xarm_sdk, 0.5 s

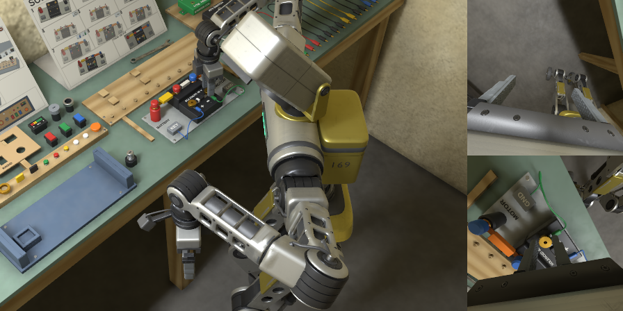R 235 -372 927, 0 0 -100, -37 93 0, 29. L 293 312 1115, 0 0 -100, 0 -100 0, 110. Base. Camera 277 1031 2279, -6 -64 -76, -100 5 4
right.set_servo_cartesian([235.3, -372.2, 927.1, 179.8, 0.0, -158.1])
right.set_gripper_position(221)
left.set_servo_cartesian([292.6, 311.8, 1115.1, 180.0, 0.0, 0.0])
left.set_gripper_position(850)
base.move(0.0, 0.0, 0.0)

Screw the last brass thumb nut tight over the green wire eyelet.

right.set_servo_cartesian([235.2, -371.6, 927.0, 179.8, 0.0, -168.2])
right.set_gripper_position(0)
